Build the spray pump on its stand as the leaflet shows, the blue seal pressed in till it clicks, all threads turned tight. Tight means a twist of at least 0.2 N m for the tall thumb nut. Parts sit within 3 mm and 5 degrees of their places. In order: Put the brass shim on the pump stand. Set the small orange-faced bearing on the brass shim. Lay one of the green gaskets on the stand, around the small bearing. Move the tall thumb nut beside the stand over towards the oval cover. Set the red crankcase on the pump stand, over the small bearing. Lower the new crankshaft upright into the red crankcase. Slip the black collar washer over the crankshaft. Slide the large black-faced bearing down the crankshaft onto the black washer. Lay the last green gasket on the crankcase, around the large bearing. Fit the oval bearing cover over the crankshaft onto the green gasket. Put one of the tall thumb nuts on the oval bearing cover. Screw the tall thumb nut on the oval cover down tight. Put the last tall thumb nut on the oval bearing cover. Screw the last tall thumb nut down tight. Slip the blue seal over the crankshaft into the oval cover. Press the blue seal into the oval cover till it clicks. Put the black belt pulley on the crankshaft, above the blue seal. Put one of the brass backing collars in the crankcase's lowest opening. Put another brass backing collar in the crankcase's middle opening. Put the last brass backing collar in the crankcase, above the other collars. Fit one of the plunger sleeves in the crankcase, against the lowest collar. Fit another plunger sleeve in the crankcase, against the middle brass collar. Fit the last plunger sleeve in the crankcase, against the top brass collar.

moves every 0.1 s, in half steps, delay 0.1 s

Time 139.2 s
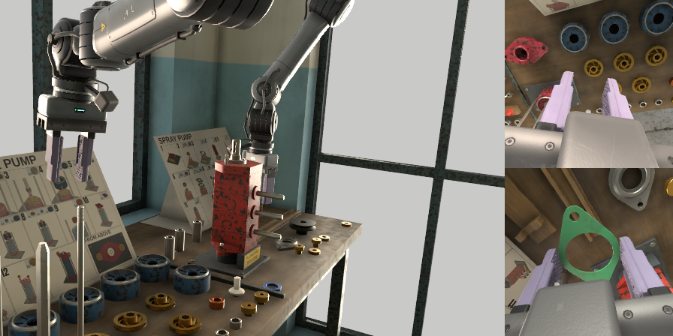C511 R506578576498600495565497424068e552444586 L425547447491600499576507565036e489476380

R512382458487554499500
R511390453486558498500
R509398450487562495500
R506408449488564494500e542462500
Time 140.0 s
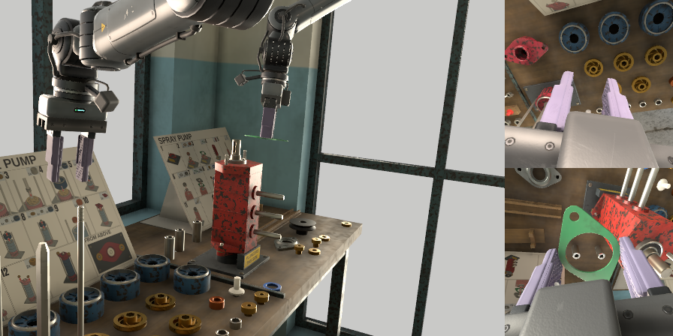C511 R509535556494598483480482404068e574428588 L425547446491600499576507565036e489476380

R491456460494562487500
R488462462495564489500
R486468463496564488500
R483474465498564487500e468500510
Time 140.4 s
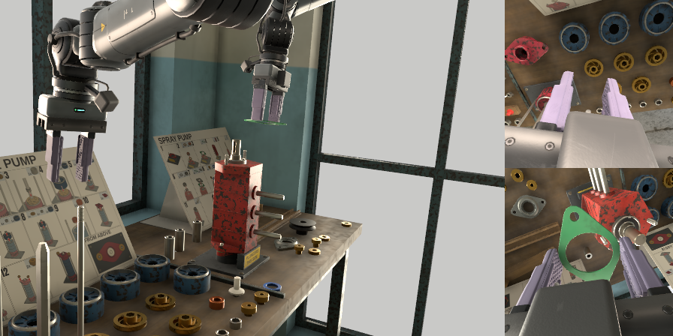C511 R507527548493598481441481421068e573427588 L425547446491600499576507565036e489476380

R478480469499564488500
R478486472501562487500
R476490473502562489500
R474494477504564488500
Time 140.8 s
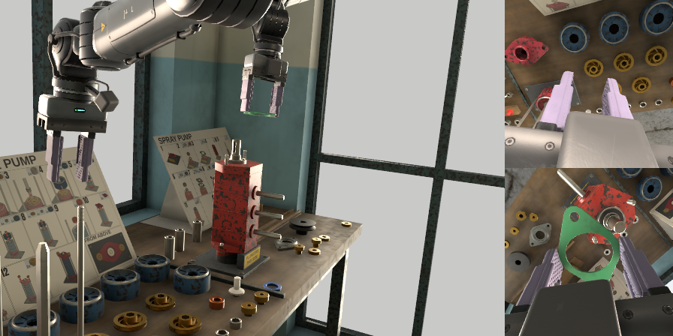C511 R503522541494599484410488458068e565429590 L425547447491600499576507565036e489476380

R473500480505564489500
R471508484507564490500
R472514485507564490500e423510503
R472520488509562491500e420502500
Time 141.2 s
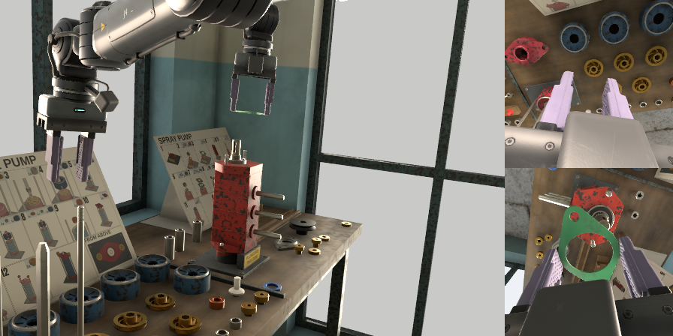C511 R497522537496599490400496505068e552433590 L425547446491600499576507565036e488476380

R475526493510560493500e423502495
R485532496508550494500e439502494
R490534500507536495500e461510493
R496526501503520498500e484512494
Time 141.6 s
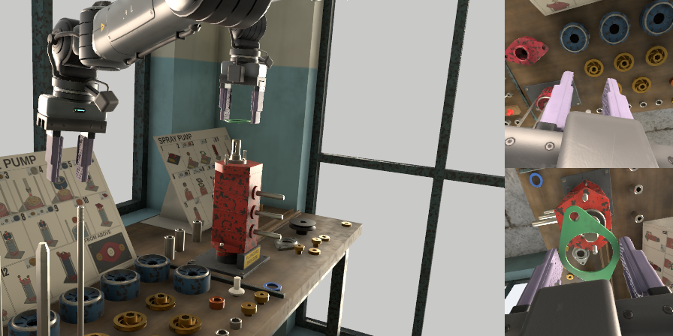C511 R492528535499600498411500546068e536434590 L425547446491600499576508565036e488476380

R502516499
hold
R500502500
hold
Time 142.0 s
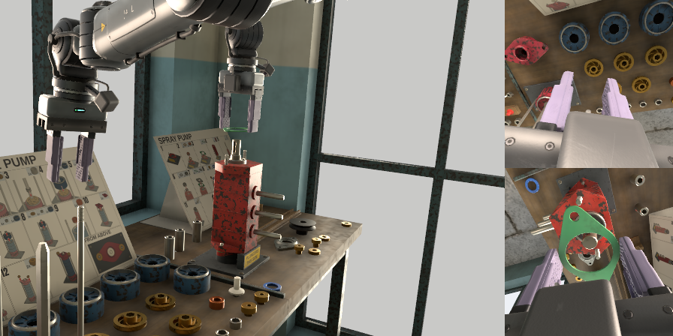C511 R491532535500600500416500554068e534436589 L425547446491600499576507565036e489476380

hold
R500526500
R497554500
R499560498501502502500
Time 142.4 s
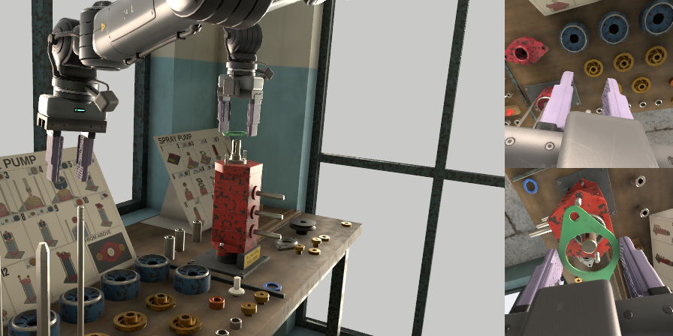C511 R491536535500600500416500554068e534437588 L425547447491600499576507565036e489476380

R500550500
R502538499
R500530500
R500528500
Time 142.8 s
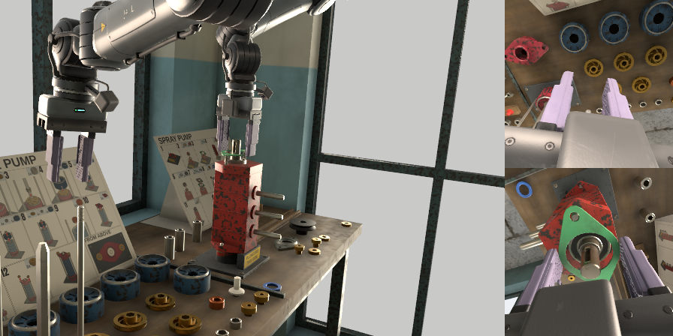C511 R491546535499600500416499555068e535443586 L425547446491600499576507565036e489476380

R500526500
R500516500
hold
hold
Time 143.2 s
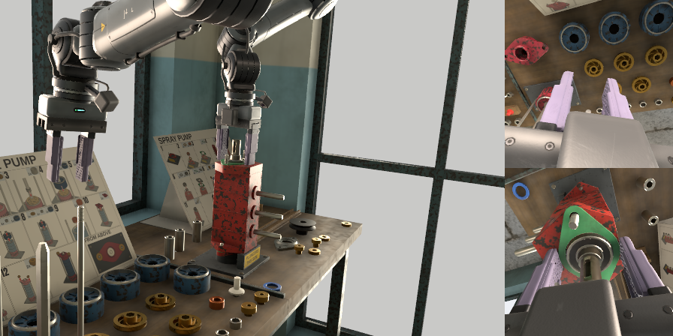C511 R491551535499600500416499555068e535446585 L425547446491600499576507565036e489476380

R500500500
R500500500500500500511
hold
hold
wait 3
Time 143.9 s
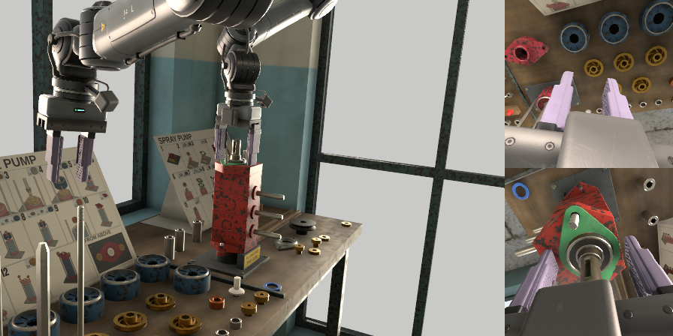C511 R491551535499600500416499555079e535446585 L425547446491600499576507565036e489476380

R500496500
R500470500e494480509
R498440501
R500432503
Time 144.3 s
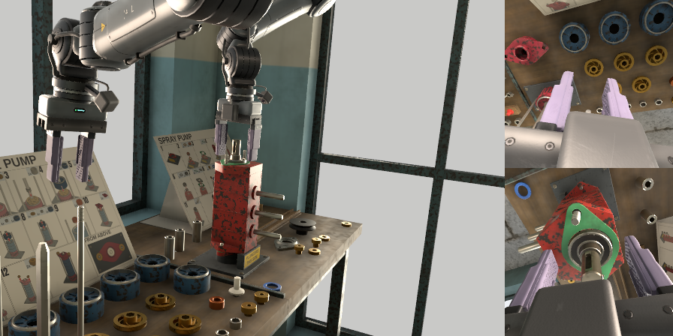C511 R491546535499600500416499555079e535444586 L425547446491600499576507565036e489476380

R504442502
R516464513498500497500
R531490530
R549520549498502497500
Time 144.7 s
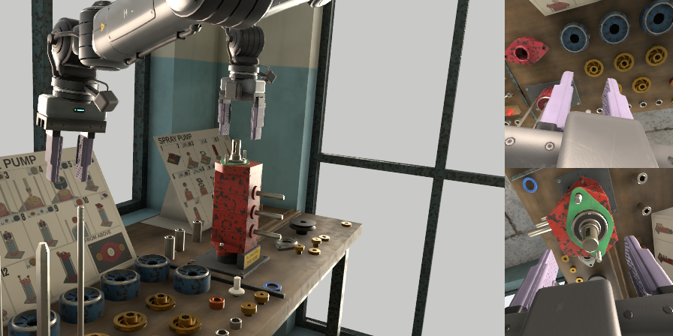C511 R493536537500600500416500555079e537438589 L425547446491600499576507565036e489476380

R563546561498502497500
R566566566e585496499
R564576563e571500494
R560582561e558508488
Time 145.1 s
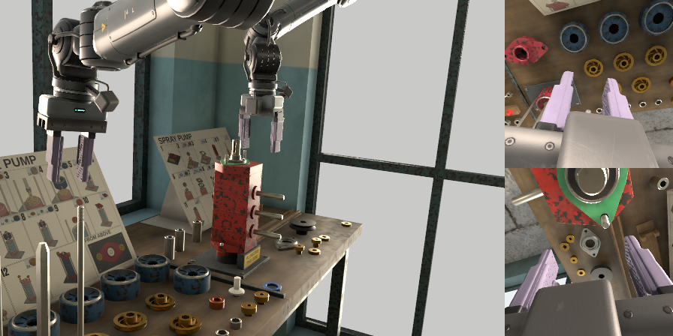C511 R507547550502600498417502555079e554436589 L425547447491600499576507565036e489476380

R558586557501502502500e542514487
R552590554
R549592551
R542596546501500502500
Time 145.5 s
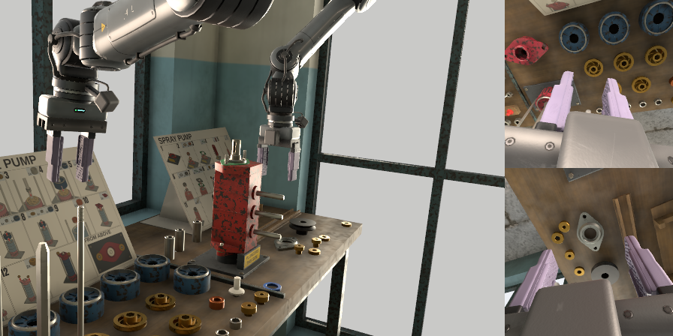C511 R519566563501600499417502556079e563439587 L425547446491600499576507565036e489476380

R539600541502500503500
R533604533e474554477
R526602526e463560472
R513586518e466556470
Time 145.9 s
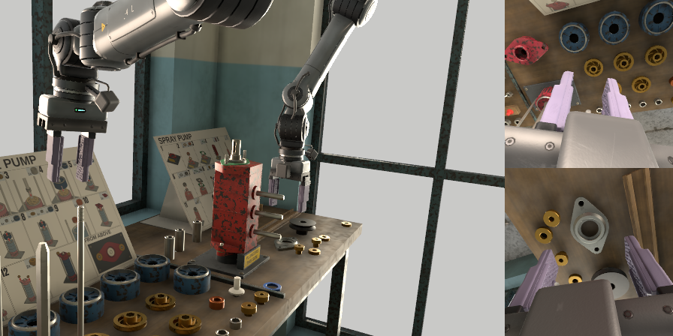C511 R528592572500600499417500556079e558453581 L425547446491600499576507565036e489476380

R507566507e472548471
R502536503
hold
hold
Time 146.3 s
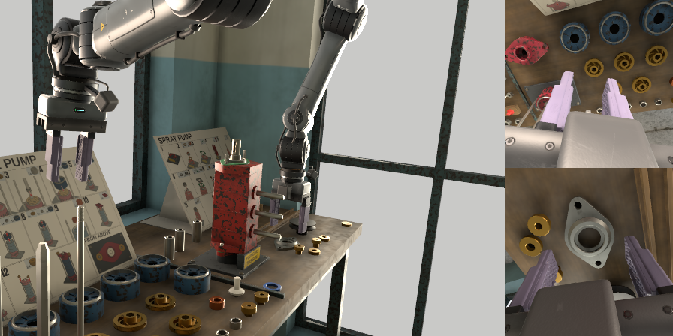C511 R529601573500600499417500556079e554460576 L425547446491600499576507565036e488476380

hold
R499530498
R499560498503502500500
R499558496
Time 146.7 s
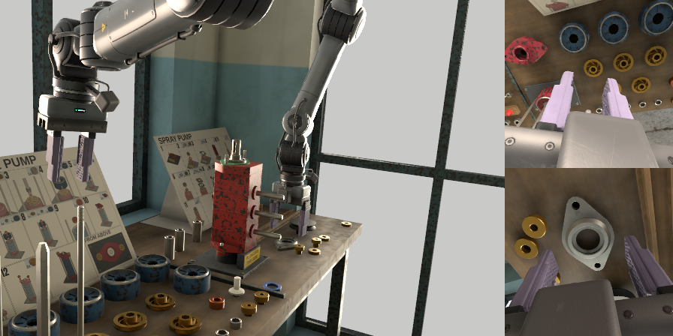C511 R529606573500600500417500556079e553462575 L425547447491600499576507565036e489476380

R500540500
R501520504
hold
hold
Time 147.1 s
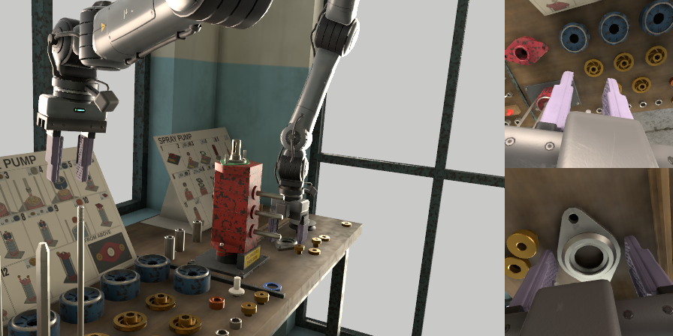C511 R529613573500600501418499557079e548470568 L425547446491600499576507565036e489476380

R500498500500500500484
hold
R500500500
hold
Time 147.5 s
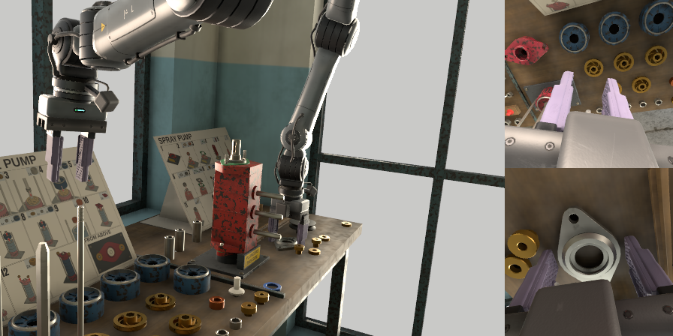C511 R528613573500600501418499557079e549470568 L425547446491600499576507565036e489476380

hold
hold
hold
R500500500500500500493
R500500500500500500504
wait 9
R500458500
R497414500e541428564
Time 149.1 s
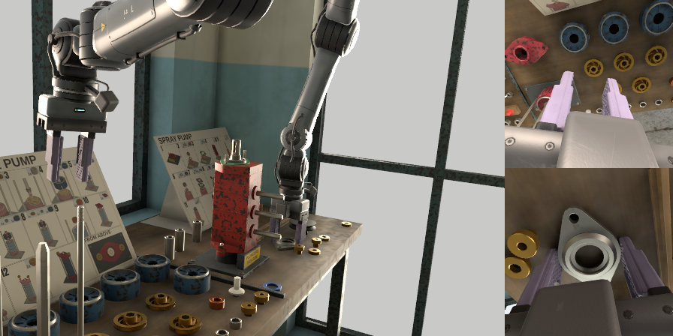C511 R529613573500600501418499557069e549470568 L425547446491600499576507565036e489476380

R494388499e547412567
R487380485e546414555
R480378475
R474378474
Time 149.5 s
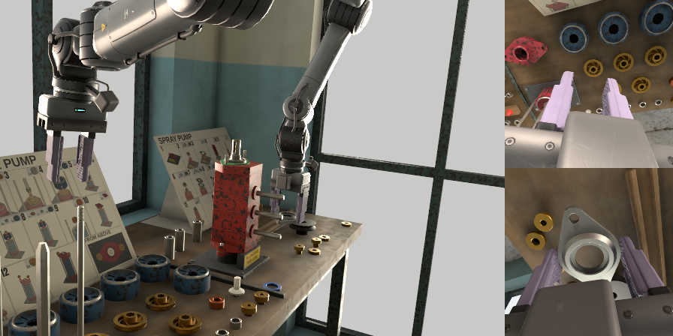C511 R527591571500600501418499557069e559453581 L425547446491600499576507565036e489476380

R471380469497500500500
R466384463
R461388459e506454515
R456390455
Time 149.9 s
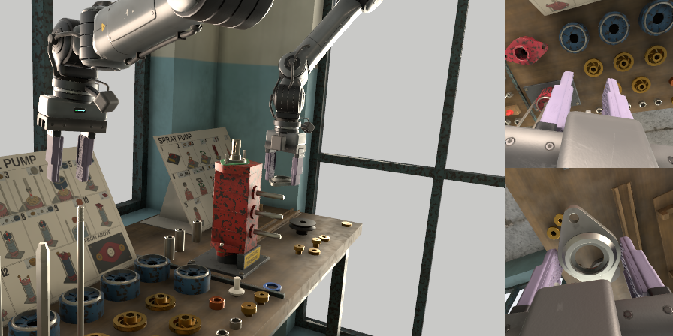C511 R521564564499600500418500557069e567439586 L425547447491600499576507565036e489476380

R450394450
R445400443499498498500
R439408438
R434418434e403492515
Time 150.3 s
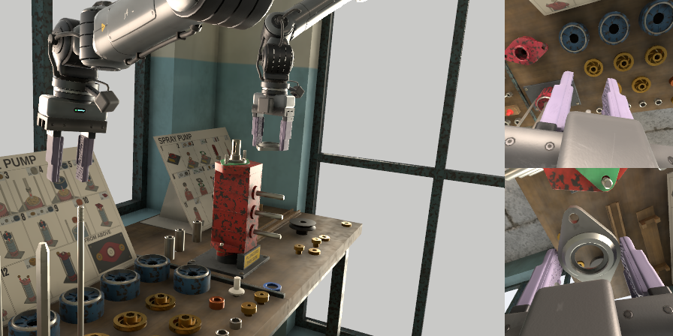C511 R510541553499600500417500556069e563432589 L425547446491600499576507565036e489476380

R430440432e381500505
R432466435502498499500e382512495
R450494450e411518489
R469514470501498502500e450518489
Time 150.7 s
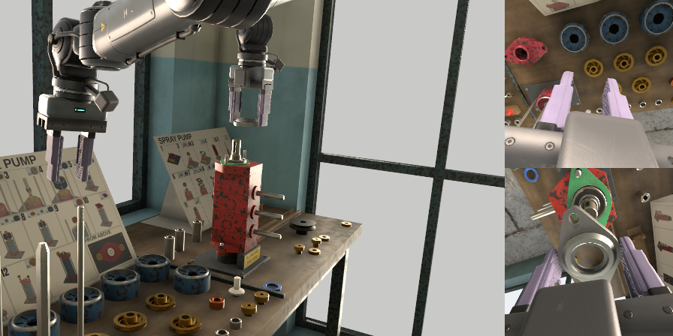C511 R495528539500600500417500556069e540433591 L425547447491600499576507565036e488476380

R488520489
R496514498
R500506500
hold
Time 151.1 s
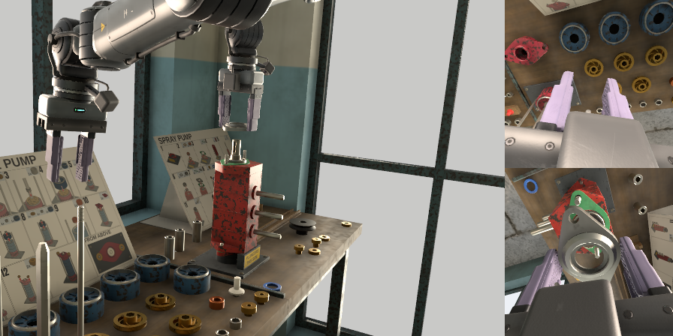C511 R491531535499600501417499555069e534436589 L425547446491600499576507565036e489476380

hold
R500528500
R500556500
R502558499
